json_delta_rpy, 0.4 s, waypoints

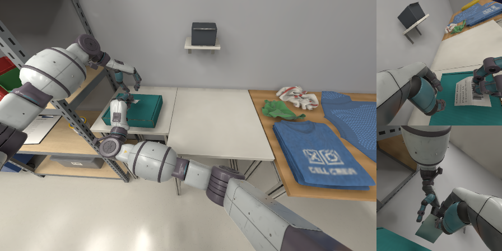R 764 295 152, 95 -6 -30, 30 -7 95, 0, tips 22 50 153, 30 65 154, 6 67 154. L 884 314 148, 0 0 -100, -50 87 0, 25, tips 21 -36 153, 30 -81 154, 6 -82 154. Base. Head 0 48. Camera 217 0 584, 67 0 -74, 0 -100 0

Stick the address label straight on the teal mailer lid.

{"right": {"position": {"x": 19.7, "y": 10.5, "z": -9.9}, "rotation": {"roll": 0.0, "pitch": 1.3, "yaw": 0.0}, "thumb": {"thumb_x": 1.9, "thumb_y": 14.1, "thumb_z": -5.0}, "index": {"index_x": -1.2, "index_y": -10.3, "index_z": -4.0}, "middle": {"middle_x": 0.3, "middle_y": -5.8, "middle_z": -2.8}}, "left": {"position": {"x": 4.8, "y": -1.4, "z": -0.3}, "rotation": {"roll": 0.2, "pitch": 0.0, "yaw": -1.8}, "grip": 0.17, "thumb": {"thumb_x": 0.1, "thumb_y": -3.0, "thumb_z": -0.1}, "index": {"index_x": 0.0, "index_y": 3.4, "index_z": -0.3}, "middle": {"middle_x": -0.5, "middle_y": 1.4, "middle_z": 0.0}}}
